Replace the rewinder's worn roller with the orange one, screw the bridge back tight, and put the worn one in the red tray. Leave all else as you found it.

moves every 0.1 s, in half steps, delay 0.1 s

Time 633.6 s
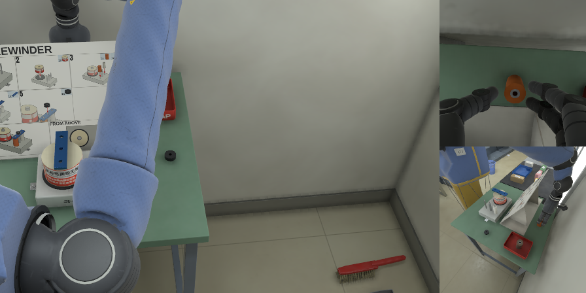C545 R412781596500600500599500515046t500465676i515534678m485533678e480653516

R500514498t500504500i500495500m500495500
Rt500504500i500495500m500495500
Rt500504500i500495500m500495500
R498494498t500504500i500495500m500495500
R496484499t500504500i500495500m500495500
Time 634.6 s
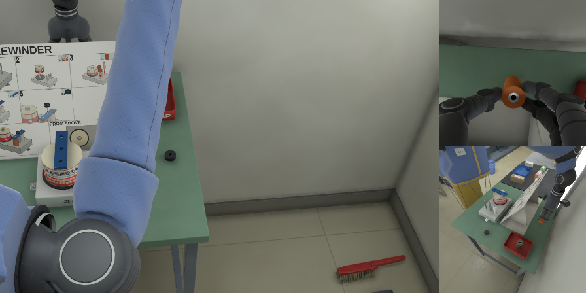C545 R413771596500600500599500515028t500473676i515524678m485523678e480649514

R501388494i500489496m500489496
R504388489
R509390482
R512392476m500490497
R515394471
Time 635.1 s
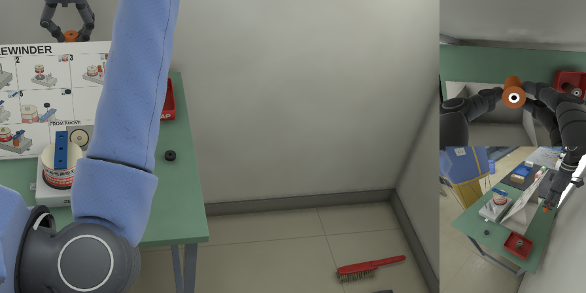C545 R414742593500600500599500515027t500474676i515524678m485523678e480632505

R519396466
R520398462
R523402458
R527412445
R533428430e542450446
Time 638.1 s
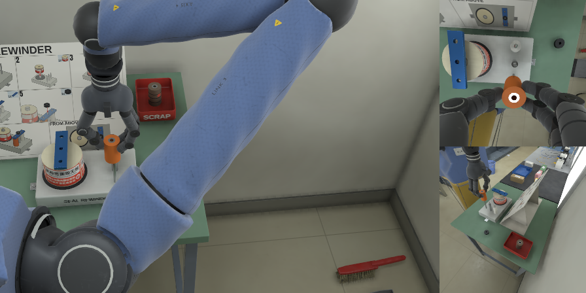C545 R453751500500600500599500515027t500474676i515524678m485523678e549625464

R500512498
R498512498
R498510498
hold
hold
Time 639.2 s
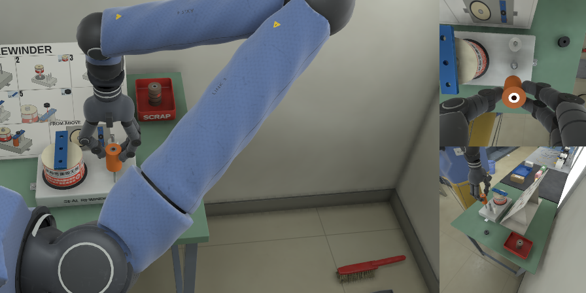C545 R453759500499600500599501515027t500474676i515524678m485523678e549630469

R497550496
R499540496
R499526496
R499518496
R499512496
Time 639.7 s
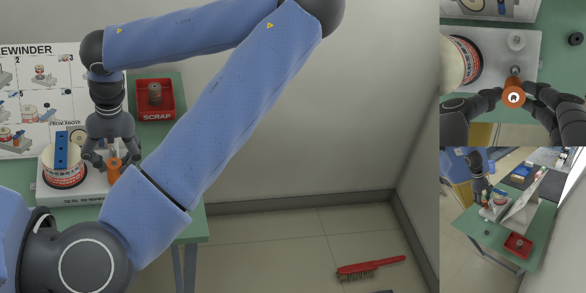C545 R453771501500600500599501515027t500474676i515524678m485522678e548637476

R499506496
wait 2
Rt500507498i500495499m500495499
Rt500501500i500499500m500499500
Rt500499500i500502500m500502500
Rt500498500i500503500m500503500
Rt500497500i500504500m500504500
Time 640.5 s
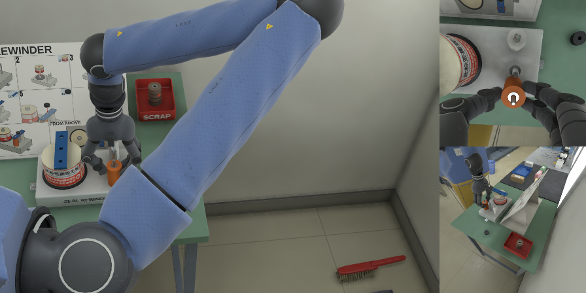C545 R453773500500600500599500515029t500472676i515525678m485523678e548638477

Rt500492500i500508500m500510500
Rt500491500i500508500m500510500
Rt500495500
Rt500498500
Ri500502500
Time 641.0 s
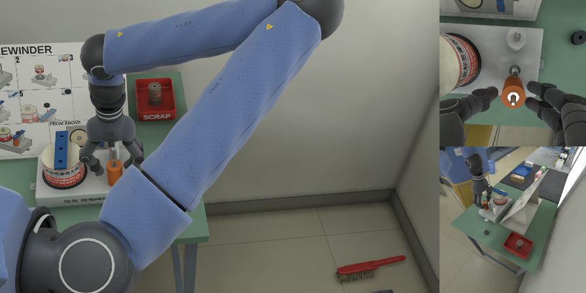C545 R453773500499600500599501515048t500463676i515534678m485534678e548638477

Rm500501500
hold
R498490498
R498478498
R498458498e504476477
R498436498e506462463
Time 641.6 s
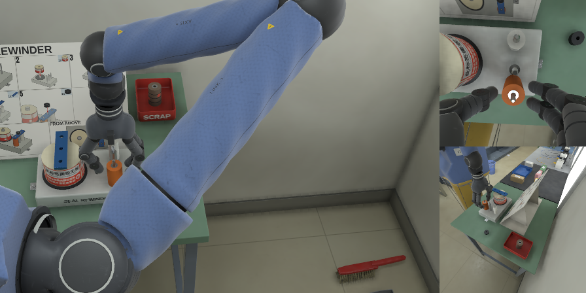C545 R454771500500600500599501515050t500463676i515535678m485535678e548637476

R494428499
R488436500
R468458505
R443480512
R417494516500498498500e427484551
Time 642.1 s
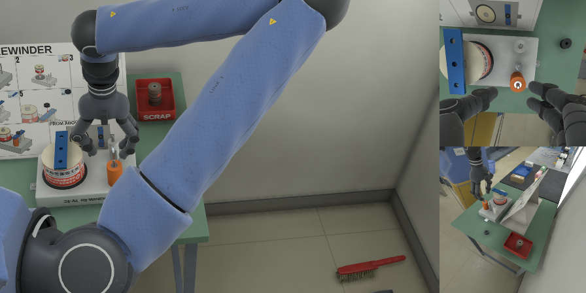C545 R449756501499600500599501515050t500463676i515536678m485535678e546628469

R400498519e411484560
R395498518e412490557
R407498514e425496549
R431500510e447502535
R458504505
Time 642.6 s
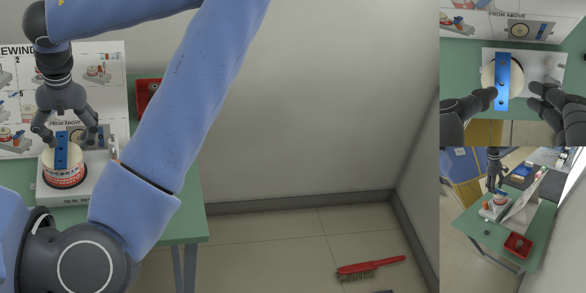C545 R425756506501600500599499516050t500463676i515536678m485535678e523624484

R480504501
hold
hold
R498498498
hold
R498502498t500505500i500496500m500496500
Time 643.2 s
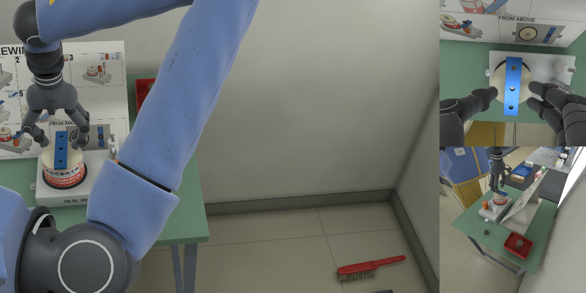C545 R421757507500600500599500516050t500463676i515536678m485535678e518624487

R498510498
R496518499i500496500m500496500
R496524499t500504500i500496500m500496500
R498524498t500504500i500496500m500496500
R498520498t500504500i500496500m500496500
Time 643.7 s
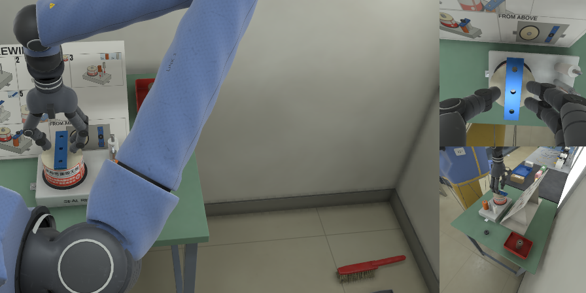C545 R421761507500600500599500516040t500469676i515531678m485531678e517627489

R498512498t500504500i500496500m500496500
Rt500504500i500496500m500496500
Rt500504500i500496500m500496500
Rt500504500i500496500m500496500
R498492498t500499500i500501500m500501500
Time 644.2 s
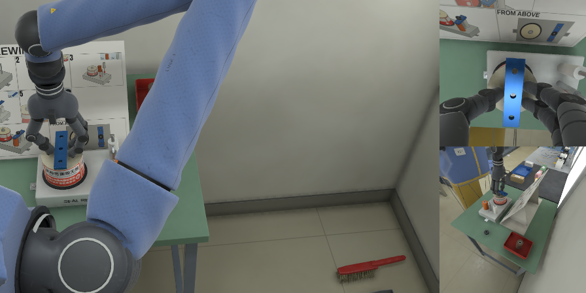C545 R421764507500600500599500516028t500474676i515526678m485525678e517629491

R498482498t500505498i500497499m500497499
R506476499t500511497i500493498m500493498e513486484
R518476501t500515495i500489497m500489497
R537482504t500509497i500493498m500493498
R560492508t500507498i500493499m500493499
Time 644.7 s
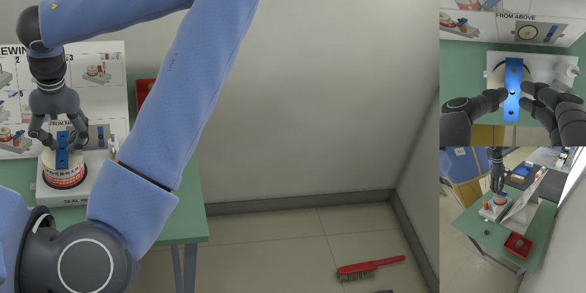C545 R423760507500600500599500516013t500484674i515519676m485519676e519626488

R579498511t500505499i500495499m500495499e575512461
R560498508t500496505i500501503m500501503e556508468
R525496502t500495505i500501503m500501503
Rt500497504i500500503m500500503
Rt500503501i500496501m500496501
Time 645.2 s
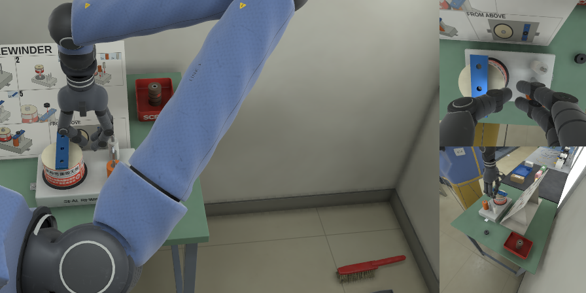C545 R437759509499600500599501516007t500486676i515516678m485515678e533627481

R498498498500500500500t500505500i500495500m500495500
Rt500505500i500494500m500494500
R500494498t500490500i500508500m500508500
R493486497t500480500i500518500m500518500
R483484495502500498500t500475500i500523500m500524500
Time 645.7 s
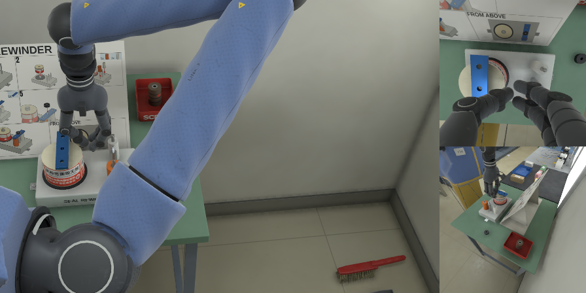C545 R437759509499600500599501516000t500489677i515511679m485511679e533627480

R471488495
R464494494
R462498492
R462498492
R460498493e470496515
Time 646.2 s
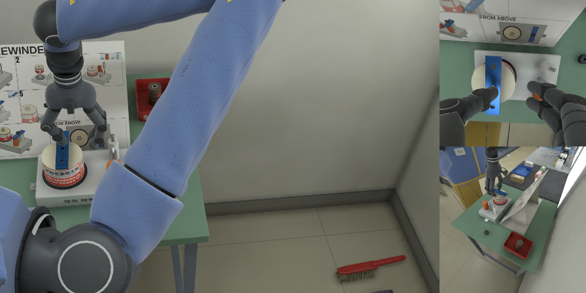C545 R430757508500600500599499516048t500464677i515534679m485535679e526625483

R464498492
R470498493
R479498495
hold
hold
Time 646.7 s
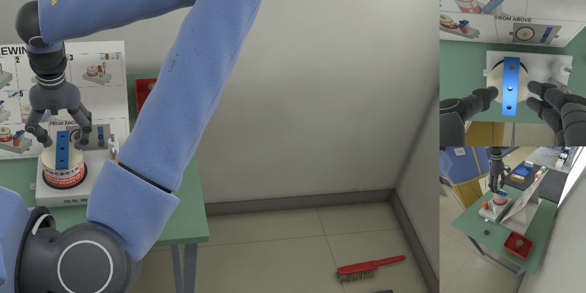C545 R422757507501600500599499516048t500464677i515534679m485535679e519624486

hold
R495506497
R493514497
R494522499
R496524499
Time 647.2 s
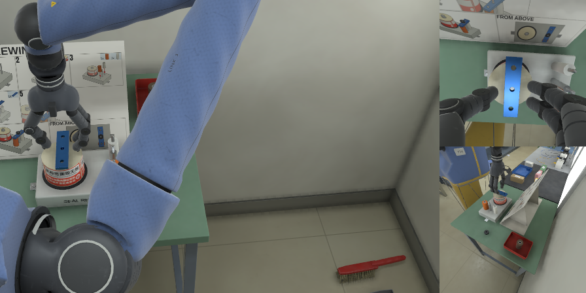C545 R422759507500600500599500516048t500464677i515534679m485535679e518625488

R497522496
R498518498
hold
hold
hold
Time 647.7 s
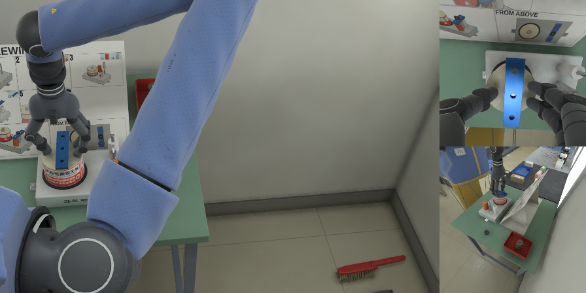C545 R421764507500600500599500516048t500464677i515534679m485535679e517629491

hold
Rt500506499i500494499m500494499
hold
Ri500494500m500494500
Rt500504500i500495500m500495500
Rt500504500i500495500m500495500
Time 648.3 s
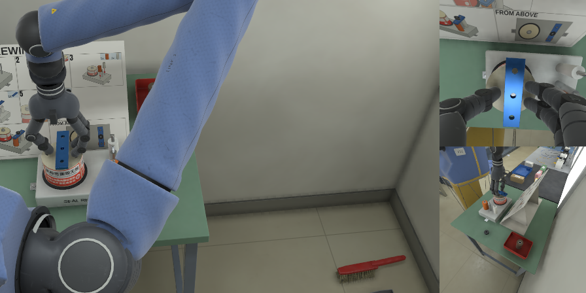C545 R421764507500600500599500516038t500469676i515529678m485530678e518629491

Ri500495500m500495500
Rt500504500i500495500m500495500
Rt500504500i500495500m500495500
Rt500499501i500499500m500499500
Rt500505498i500495498m500496498
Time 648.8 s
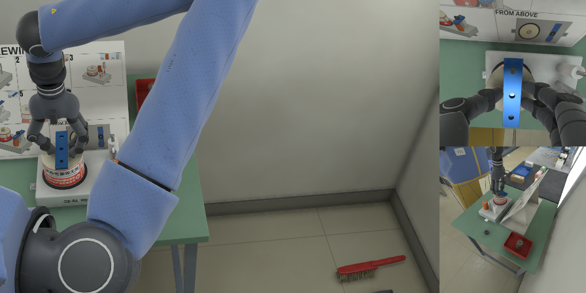C545 R421764507500600500599500516027t500473677i515523679m485524678e518629491

Rt500512496i500491497m500491497
Rt500518493i500487495m500487495
hold
Ri500486495m500487496
hold
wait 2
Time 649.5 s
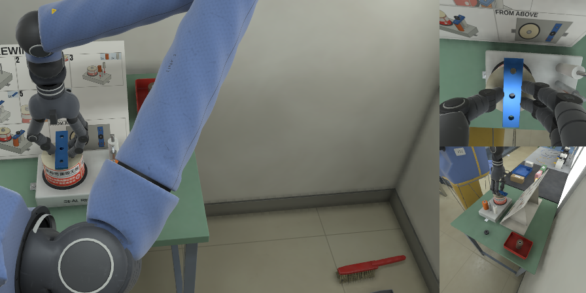C545 R421764507500600500599500516024t500475676i515522678m485522678e518629491

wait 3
R498492498
R498482498
R504476499e510486484
R516476499
R537482504
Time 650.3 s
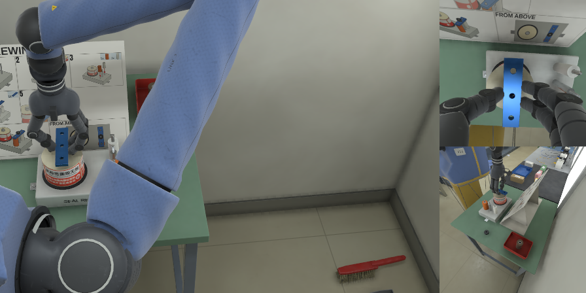C545 R422761507500600500599500516024t500475676i515522678m485522678e518627489

R560490508
R577496511e573510461
R587498512e578512456
R585498510e574514457
R572496508e560514461
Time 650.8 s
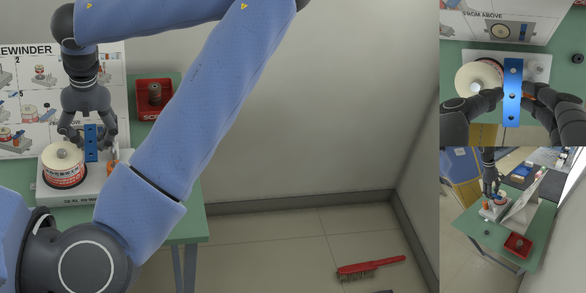C545 R441759510500600500599500516024t500475676i515522678m485522678e534628480

R550498508500500498500e542512473
R527502504e522510488
R510504500e510508498
Re504504499
hold
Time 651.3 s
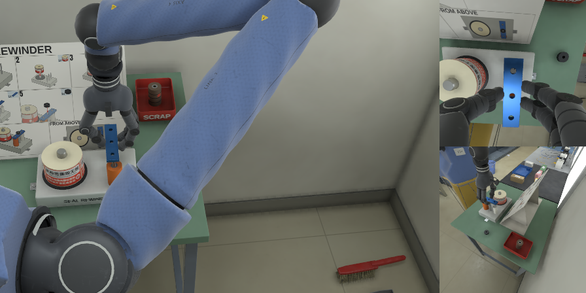C545 R452760511500600500599500516024t500475676i515522678m485522678e544630474

hold
hold
R500502500500504500500
R500506502500506500500
R500510502
R498510500
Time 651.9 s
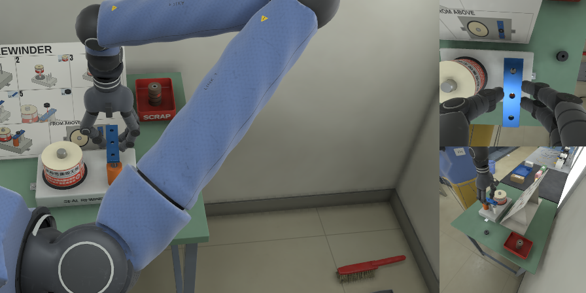C545 R452761512500600500599500514024t500475676i515522678m485522678e544631474

R498510498
R497508496
hold
hold
hold
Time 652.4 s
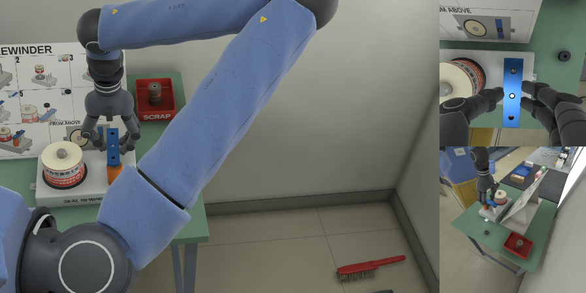C545 R452764512500600500599500513024t500475676i515522678m485522678e544632475

R498502498
R498508498
R498510498
R498510498
R498510498
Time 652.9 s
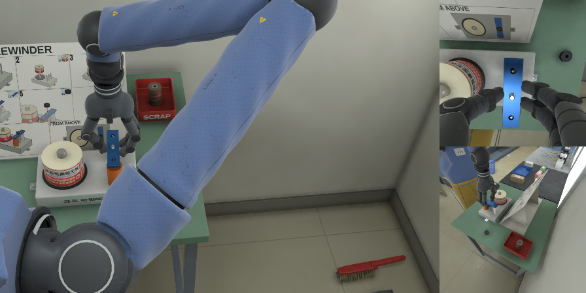C545 R452766512500600500599500513024t500475676i515522678m485522678e544633476

R498510498
hold
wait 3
Rt500508497i500493498m500493498
Rt500501500i500499500m500499500
Rt500499500i500501500m500502500
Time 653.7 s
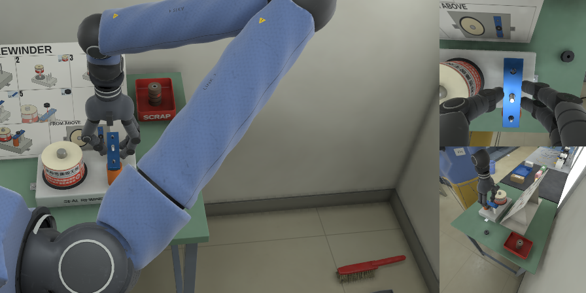C545 R452768512500600500599500513025t500475676i515522678m485522678e544635477

Rt500498500i500503500m500503500
Rt500497500i500504500m500504500
Rt500492500i500510500m500509500
Rt500491500i500510500m500509500
Rt500494500
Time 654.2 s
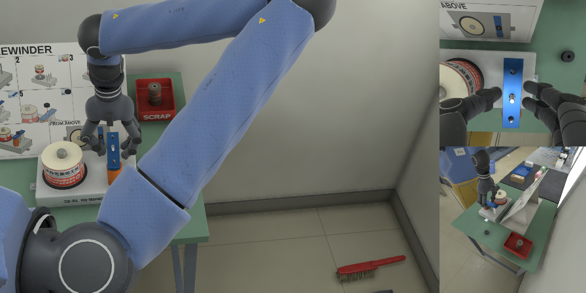C545 R452768512500600500599500513039t500468676i515529678m485529678e544635477

hold
hold
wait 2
R498492498
R498480498
R500462498e503482481
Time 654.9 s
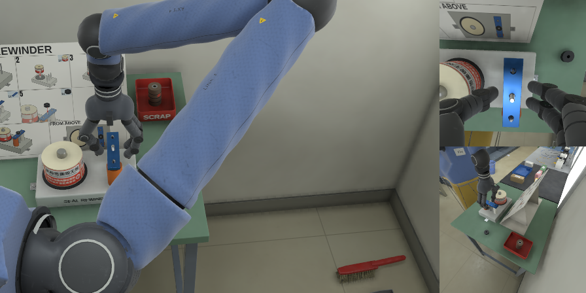C545 R452767512500600500599500513048t500464676i515534678m485534678e544635477

R500446498e505470471
R507446505
R520462513
R541480528
R562494542
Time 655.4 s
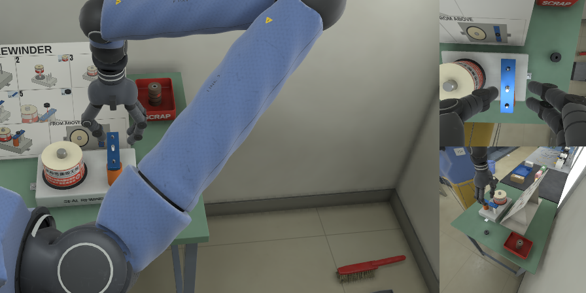C545 R455756514500600500599500513048t500464676i515534678m485534678e546629470

R577498550500498500500e542518473
R586498554e540516471
R584498553502498498500
R580502551502498498500
R566518544
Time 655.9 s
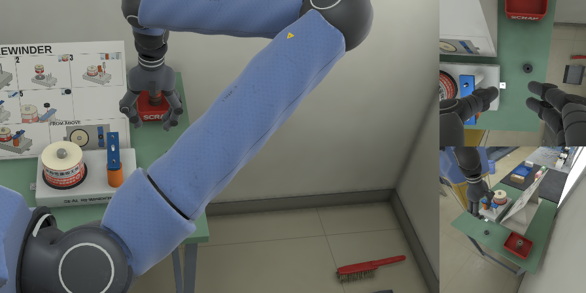C545 R477757528500600500599500515048t500464676i515534678m485534678e556633463

R545542529
R523562516e509534519
R507576507e503538528
R498582500e512558533
R497584496e525582530
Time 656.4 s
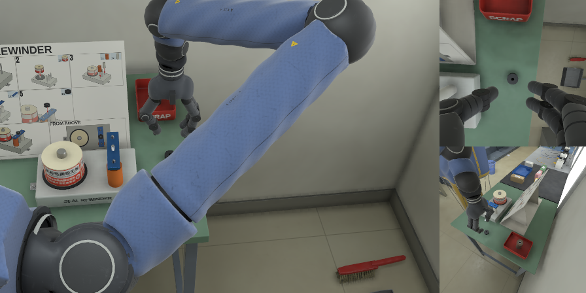C545 R486772534500600500599500515048t500464676i515534678m485534678e560641466

R499570496e520570523
R499546496
R495522497
R495508497500498500500
R498500498
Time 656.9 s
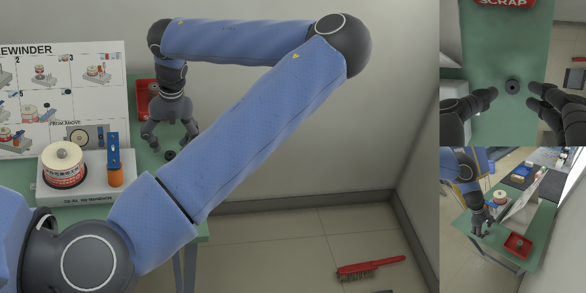C545 R486786534501600500599499515048t500464676i515534678m485534678e563654472

hold
hold
R495504497t500504500i500495500m500495500
R493512497
R493520497e506526509
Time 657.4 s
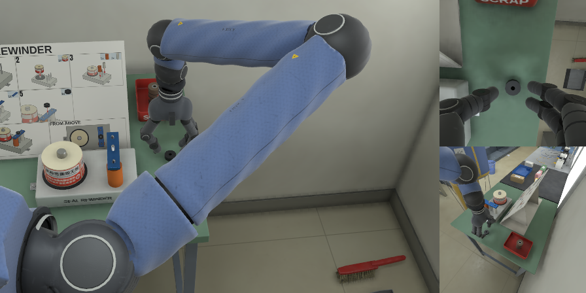C545 R486787534500600500599500516044t500466676i515532678m485532678e563654472

R496522499t500504500i500495500m500495500e512536508
R498520498e513538506
R498516498t500504500i500496500m500496500e513534504
R498508498t500504500i500496500m500496500e509524503
Ri500496500m500496500
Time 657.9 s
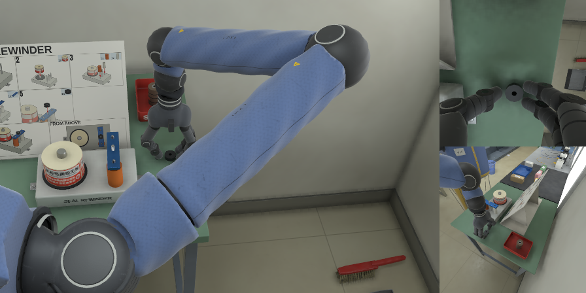C545 R486792534500600500599500516032t500471676i515526678m485526678e564662474

Rt500504500i500496500m500496500
Ri500496500m500496500
Rt500504500i500496500m500496500
R498496498i500496500m500496500
R498484498t500499500i500500501m500501500
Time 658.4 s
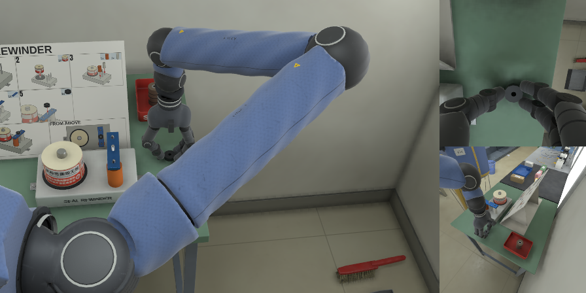C545 R486793534500600500599500516022t500476676i515521678m485521678e564662474

R498468498t500504499i500496499m500497499e496472490
R498440498t500510496i500492497m500493497e497454480
R498416498t500514495i500489496m500489496e500452474
R498398498i500490496e503452467
R498390498t500513496i500489496m500490497e501450467
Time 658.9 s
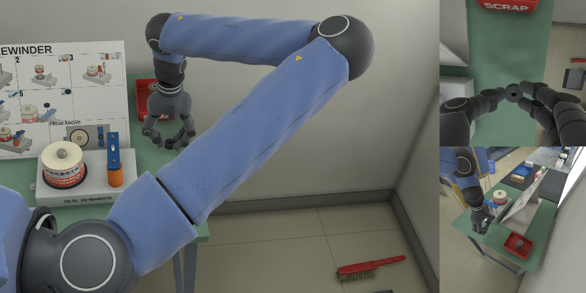C545 R486779534500600500599500516019t500478675i515520678m485519677e564654470

R493394495500496500500e495452470
R485408492500490500500e492456477
R466434479498474498500
R446460467498456498500
R425484452500438500500
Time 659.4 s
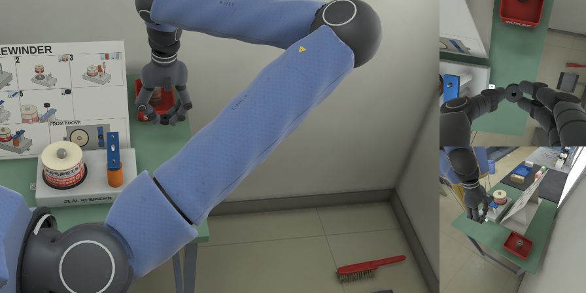C545 R481756531500600500596500529019t500478676i515520678m485519677e562641463

R413494442500428500500e466476518
R408498436498422500500e459474523
R408496438498424500500e458478527
R422498448498434502500e466484524
R440500459498450502500
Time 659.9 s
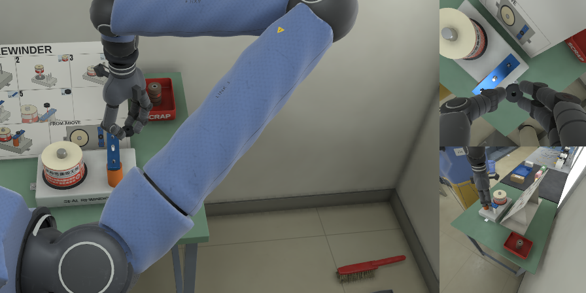C545 R458755516501600501557499582019t500478676i515520678m485519677e551633469

R463508474498470502500
R482514487498484502500
R493512495
R495504497
hold
